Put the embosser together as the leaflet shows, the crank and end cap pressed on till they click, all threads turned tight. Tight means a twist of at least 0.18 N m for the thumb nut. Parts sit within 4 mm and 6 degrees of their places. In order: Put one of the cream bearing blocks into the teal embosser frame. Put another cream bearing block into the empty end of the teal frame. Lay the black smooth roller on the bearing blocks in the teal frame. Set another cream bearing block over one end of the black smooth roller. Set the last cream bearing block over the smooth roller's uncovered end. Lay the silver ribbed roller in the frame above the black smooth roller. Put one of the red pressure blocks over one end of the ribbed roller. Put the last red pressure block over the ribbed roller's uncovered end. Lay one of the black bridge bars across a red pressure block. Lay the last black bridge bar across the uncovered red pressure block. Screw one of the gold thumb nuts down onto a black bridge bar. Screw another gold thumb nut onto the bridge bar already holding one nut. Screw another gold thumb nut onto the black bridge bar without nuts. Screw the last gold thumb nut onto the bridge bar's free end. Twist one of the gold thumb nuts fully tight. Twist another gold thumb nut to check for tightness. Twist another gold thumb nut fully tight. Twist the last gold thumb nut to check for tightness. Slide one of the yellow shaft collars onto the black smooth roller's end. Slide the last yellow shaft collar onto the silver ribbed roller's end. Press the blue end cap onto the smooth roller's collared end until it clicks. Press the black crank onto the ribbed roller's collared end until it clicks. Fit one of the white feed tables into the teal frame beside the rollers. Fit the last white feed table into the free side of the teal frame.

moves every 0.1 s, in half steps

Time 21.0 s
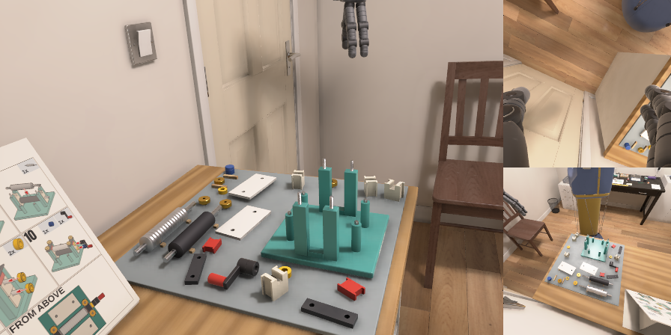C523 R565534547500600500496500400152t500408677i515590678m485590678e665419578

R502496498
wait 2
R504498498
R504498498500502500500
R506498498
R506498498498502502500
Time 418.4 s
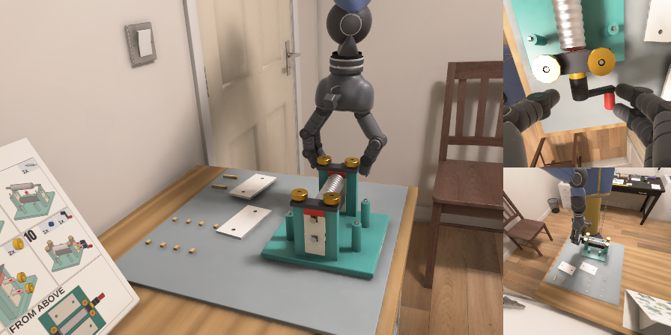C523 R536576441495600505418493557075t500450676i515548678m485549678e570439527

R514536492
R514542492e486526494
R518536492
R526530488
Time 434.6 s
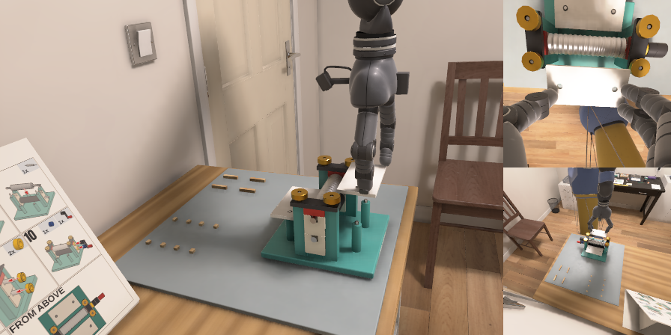C523 R540567404500600501542499591086t500448676i515556678m485556678e558438503

R504576500e482550498
R504542500
hold
hold
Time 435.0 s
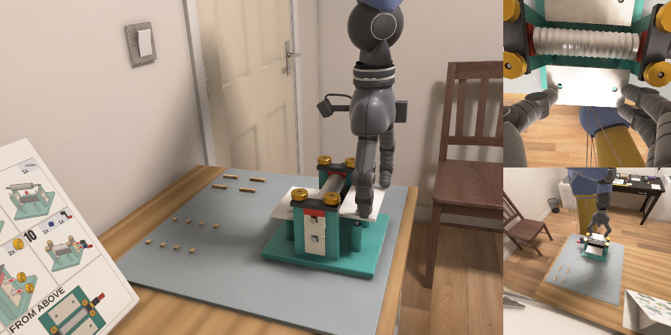C523 R541575405500600500542500591086t500448676i515556678m485556678e555444501

hold
R498506496498500498500
R494516494498500496500
R496516496
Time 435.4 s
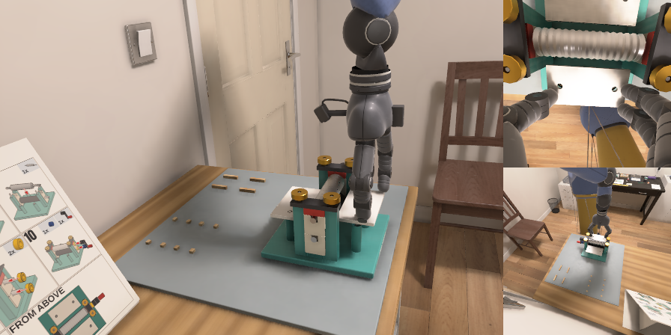C523 R540578404502600499542500591086t500448676i515556678m485556678e555446502

R500512496
hold
hold
hold
R502500500
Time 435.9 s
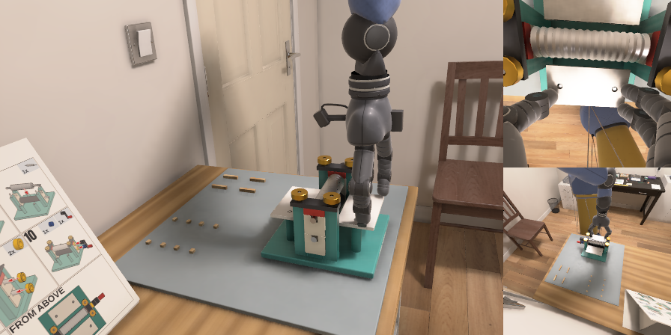C523 R540579404502600499542500591086t500448676i515556678m485556678e554448501

R502502500
hold
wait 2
Rt500508499i500494500m500494500
Rt500501500i500498500m500498500
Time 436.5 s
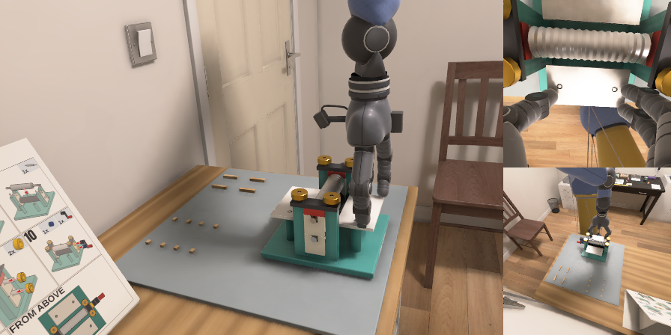C523 R540580404502600499542500591086t500448676i515556678m485556678e554448501

Rt500494500i500502500m500502500
Rt500491500i500504500m500504500
hold
hold
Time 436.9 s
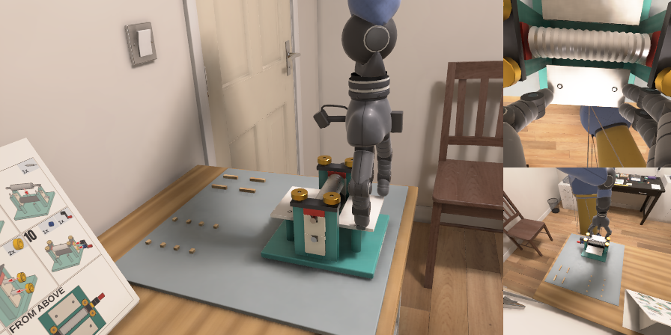C523 R540580404502600499542500591094t500441676i515558678m485558678e554448501

hold
hold
R502464498t500495500i500505500m500505500
R502430498
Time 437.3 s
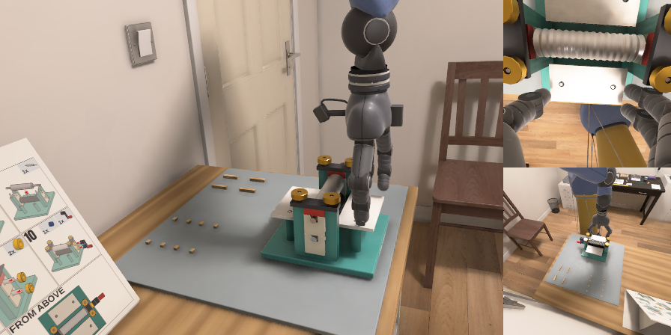C523 R539575404502600499542500591103t500437676i515562678m485562678e555446502

R502410498e522446514
R502408498e524444514
R498408504e528444520
R490412516e530452526
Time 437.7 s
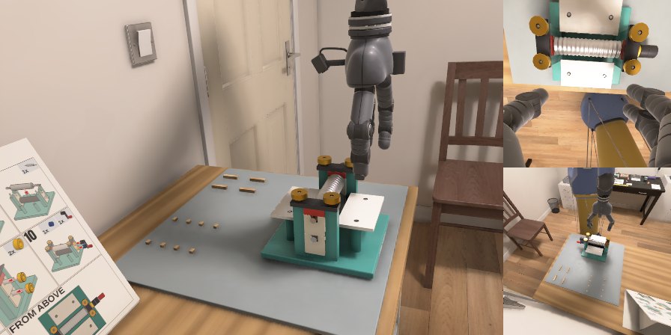C523 R539555405501600499542500591107t500434676i515564678m485564678e561434505

R480422536e534460538
R472436550e534470548
R470454554e530482546
R474472546e522492536
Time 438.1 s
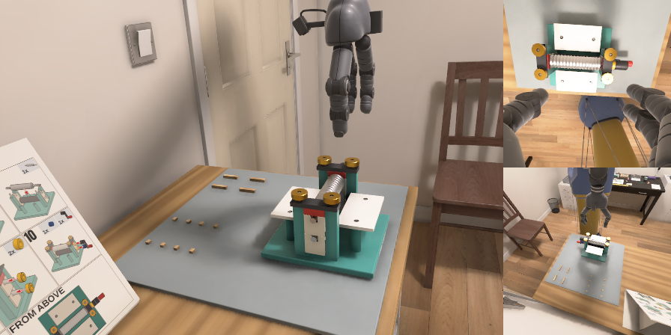C523 R533543416502600499542500591107t500434676i515564678m485564678e568426514

R486486524e510498518
R496494506
hold
hold
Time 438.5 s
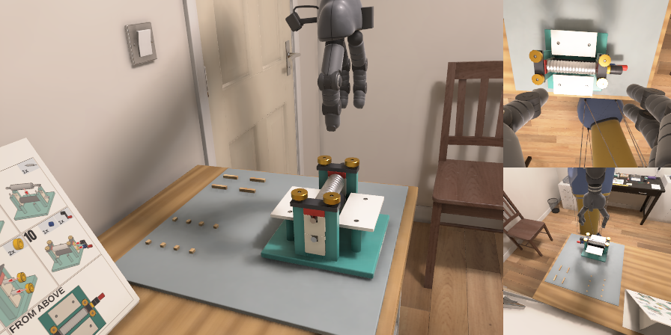C523 R532542418502600499542500591107t500434676i515564678m485564678e570426516

hold
hold
hold
hold
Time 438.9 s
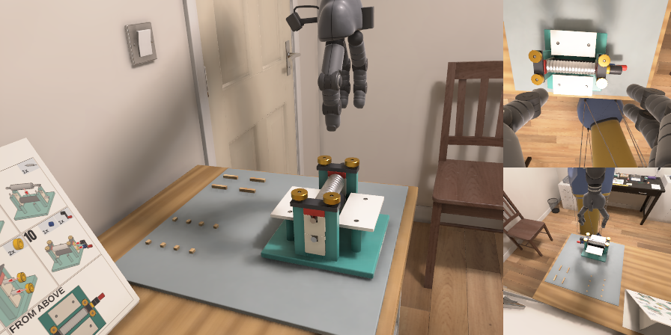C523 R532542419502600499542500591107t500434676i515564678m485564678e570425516

hold
hold
hold
hold
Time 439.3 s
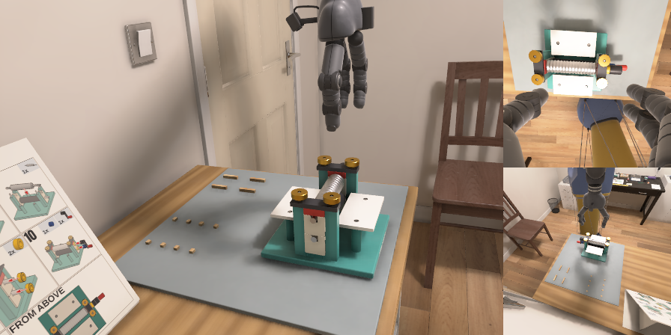C523 R532542419502600499542500591107t500434676i515564678m485564678e570425516

hold
hold
hold
hold
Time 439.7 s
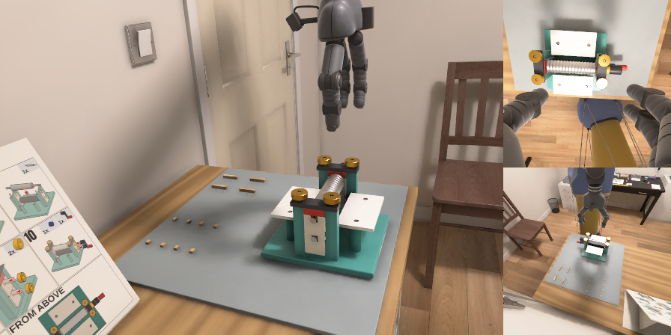C523 R532542419502600499542500591107t500434676i515564678m485564678e570425516

done
